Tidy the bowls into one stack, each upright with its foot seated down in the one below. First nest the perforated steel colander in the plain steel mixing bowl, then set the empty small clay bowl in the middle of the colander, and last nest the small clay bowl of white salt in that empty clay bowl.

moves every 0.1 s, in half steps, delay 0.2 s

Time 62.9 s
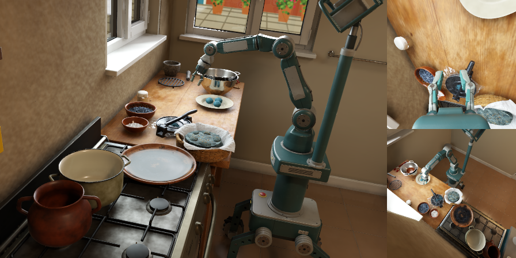C525 R519652724468594509590533471032

R447498406500480503500
R446498408500480503500
R445498406501480506500
R445498406501480506500
R445500406500480503500
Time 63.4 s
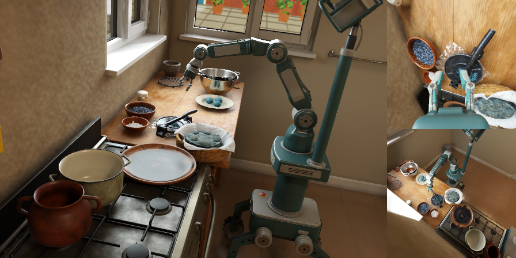C525 R503653698465594503593535489032

R445506409500480503500
R444514414500482503500
R443528418500486503500
R444546426500490503500
R448558440500494503500
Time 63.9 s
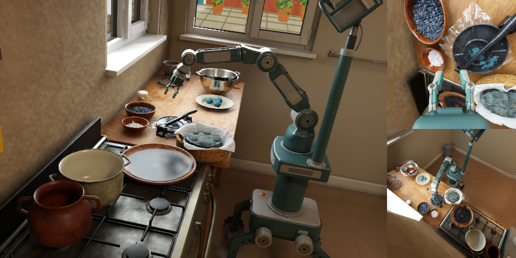C525 R487655673463593498593537505032

R454562455
R464554468
R478538480
R488520490499500502500
R494510495
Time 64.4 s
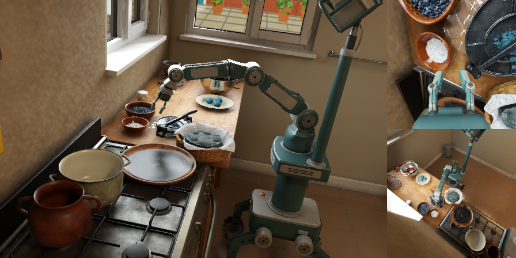C525 R474671659462593497592538509032

R498502499
hold
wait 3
R503498503
R503498505
R503496505
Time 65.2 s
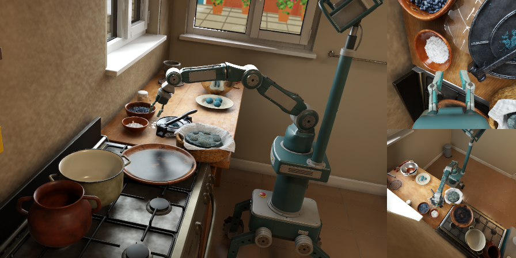C525 R473673658462592497592538509032

hold
hold
R498506506
R492516509
R486532514
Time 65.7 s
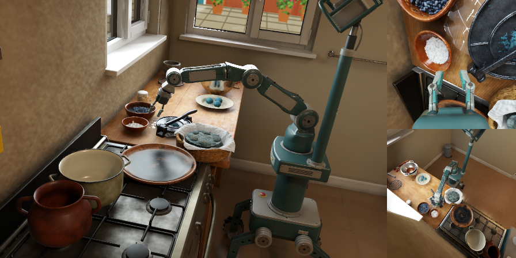C525 R473673659462592496592538509032

R479540516
R477548512
R482542506
R489532501
R492520501
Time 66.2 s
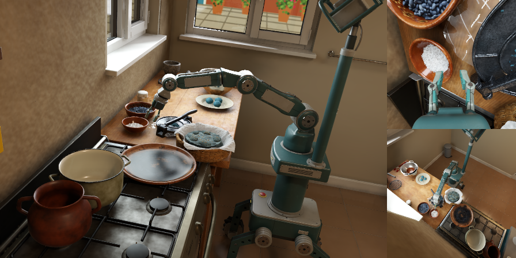C525 R468683661462592496592538509032

R497510500
R502502501
hold
R502496501500500500468
hold
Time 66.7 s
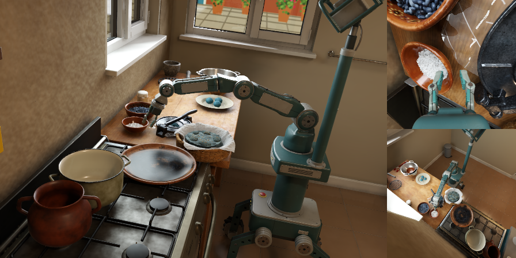C525 R465689661462592496592538509032

hold
hold
hold
hold
hold
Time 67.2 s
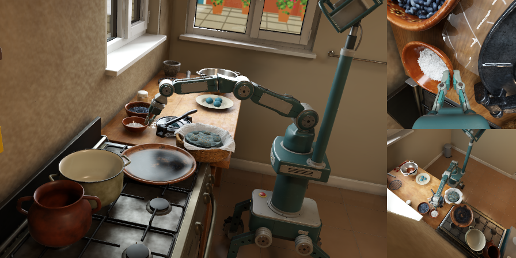C525 R465689661462592497592538509005

hold
R503488503
R503474503
R505452507499502502500
R508436512499506502500
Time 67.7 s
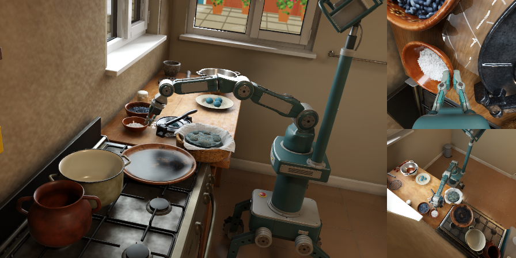C525 R465689661462593497592538509005

R515416523499512502500
R522406533499516502500
R529400541499518502500
R532404546500520500500
R537412556500522500500
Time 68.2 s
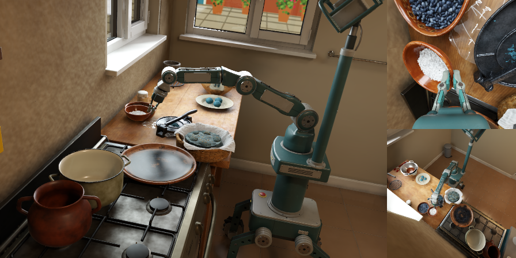C525 R468672666462593499593538501005

R542422565500522500500
R549438576500520500500
R556454581498518499500
R560470587498518499500
R561482590500516500500
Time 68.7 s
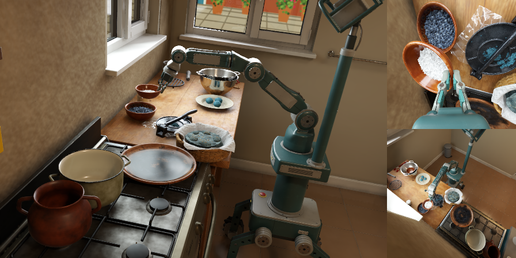C525 R478651682464593506591537483005

R561492590500516500500
R561494590500516500500
R561494590500514500500
R561494590500514500500
R562494592500516500500
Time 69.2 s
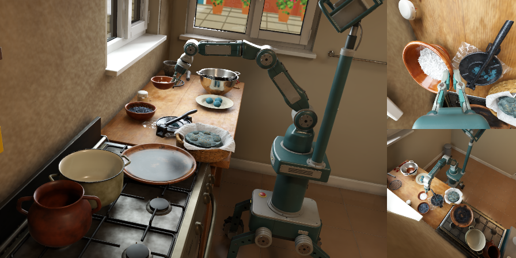C525 R494647706466594511588535468005

R562494592500516500500
R561494590500514500500
R561494590500514500500
R561494590501514498500
R562496592501516498500
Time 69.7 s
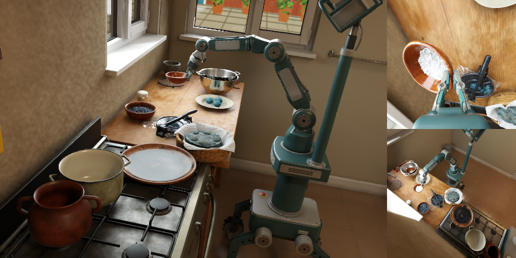C525 R511647730469594515583534456005

R562494589500516500500
R562494589502516501500
R561494590502514501500
R560496587500514500500
R562496589500516500500
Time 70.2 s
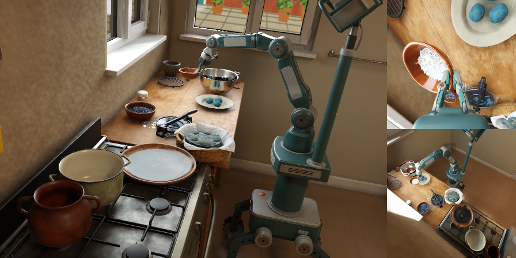C525 R527647755472594519576533445005

R562496589501516498500
R562494589501514498500
R562494589500514500500
R562496589500516500500
R560496587503516500500
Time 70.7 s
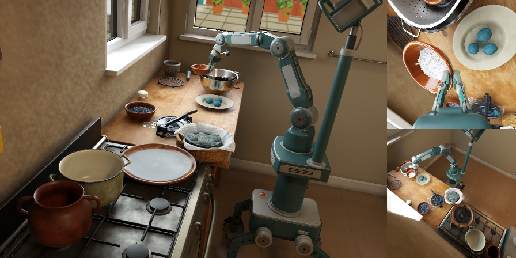C525 R543647779476595522568532434005

R560496587503514500500
R560494585500514500500
R554496577500514500500
R545496565503512500500
R535494546503508500500
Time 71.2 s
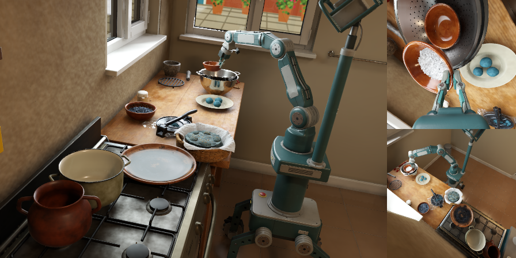C525 R558647801480595524560531426005

R525494530502504501500
R513494516502502501500
R508496506
R504494501502502501500
hold
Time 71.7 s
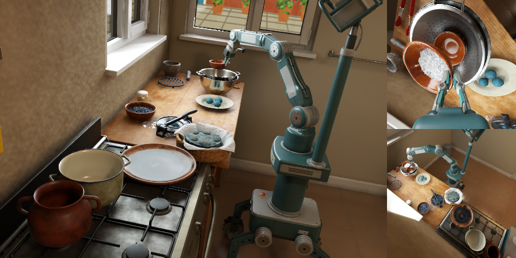C525 R568647816482595526553531421005

hold
hold
hold
hold
R499494494
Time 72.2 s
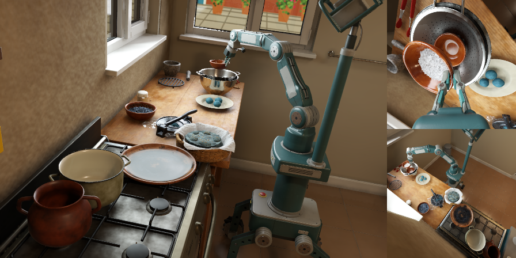C525 R568647816483595526553531421005

R499494492
hold
hold
hold
R501504498
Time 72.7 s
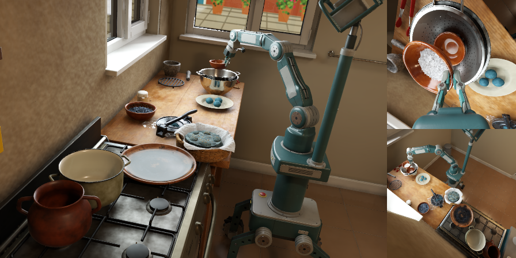C525 R567647815482595526553531421005

R504516498
R504534498
R504550498
R504566498
R504572498
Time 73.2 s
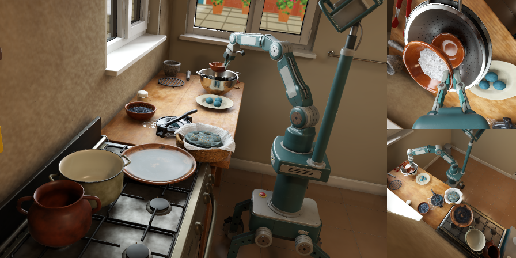C525 R568653816482595526553531421005

R503560497
R503544497
R503532497
R503526497502500501500
R500518497
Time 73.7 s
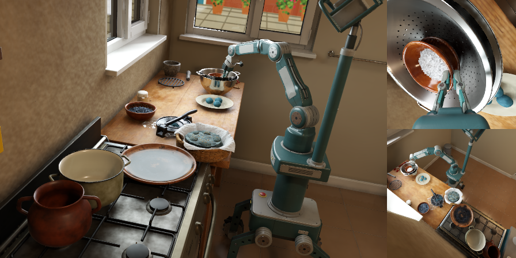C525 R568670816482595526553531421005

R500512497
R503504497
hold
hold
hold
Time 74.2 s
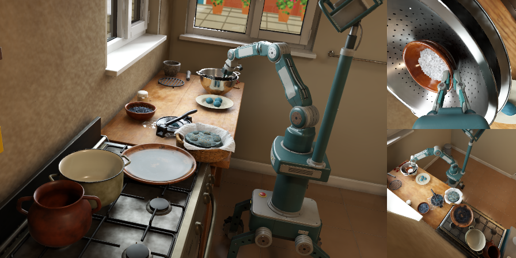C525 R568676816482595526552532421005

R501496498501500498516
hold
hold
hold
R503492497
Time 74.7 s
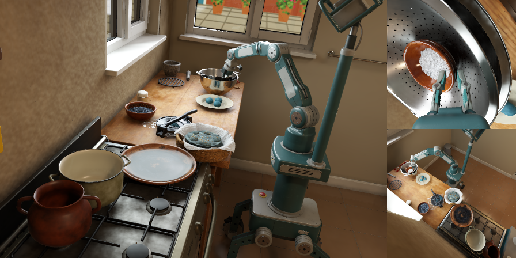C525 R568676816483595527553532421020

R503482493
R506466489
R510450485
R514434480
R517418475
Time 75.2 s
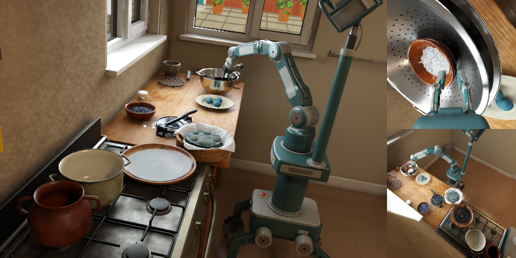C525 R569671814483595527553532421022

R517406475499500502540
R515402479499500502540
R511406483500500500540
R508416486500500500539
R506434489500500500500
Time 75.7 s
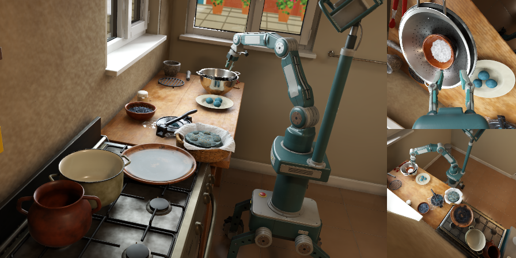C525 R572651809482595526553532421031

R505456494
R503472497
R503482497
R503490497
hold
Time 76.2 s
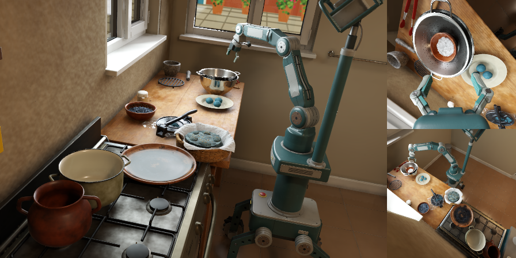C525 R574635807482595527553532421070

R501496498
hold
hold
hold
hold
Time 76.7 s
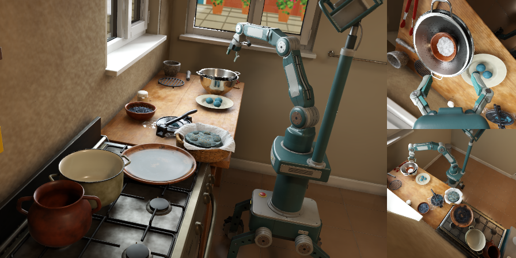C525 R574635807482595527553532421070

hold
hold
hold
hold
hold
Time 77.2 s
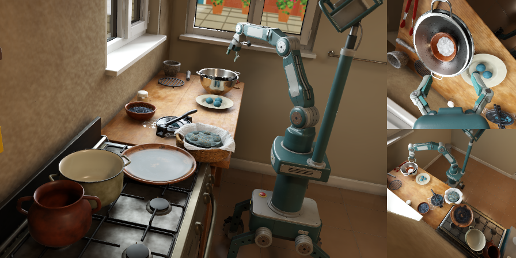C525 R573635807482595527553532421070

done
